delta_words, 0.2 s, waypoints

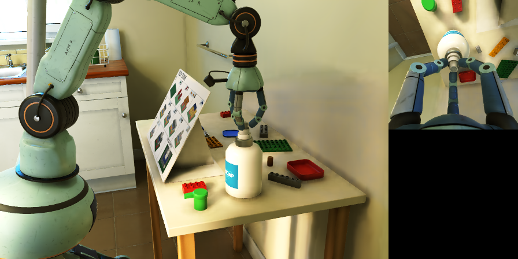R 121 296 878, 0 100 0, 46 0 89, 24, tips 0 -20 146, 18 10 146, -17 10 146. Base. Camera 497, -1 33 94, 100 3 0

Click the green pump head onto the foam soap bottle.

R left 2 up 19 near 2 open 25t500487500i511506500m489506500 B500500500
